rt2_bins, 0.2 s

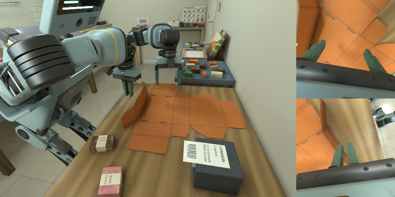R 428 -55 104, 0 1 -100, -96 27 0, 12. L 582 94 97, 0 -17 -99, 94 35 -6, 100. Base. Camera 660 -635 438, -21 83 -51, 97 22 -5

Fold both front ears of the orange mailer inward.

0 130 116 131 126 128 69 137 120 134 132 136 131 186 95 128 128 128
